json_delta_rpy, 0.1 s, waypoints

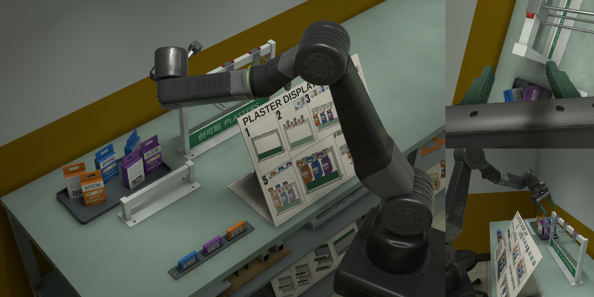R 690 -15 249, 33 -51 -80, -93 -5 -36, 70. Base. Camera -143 1178 1363, 37 -64 -67, -87 -49 -2

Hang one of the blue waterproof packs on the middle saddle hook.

{"arm": {"position": {"x": 15.0, "y": 20.8, "z": -18.4}, "rotation": {"roll": 11.1, "pitch": -0.9, "yaw": -25.5}}}
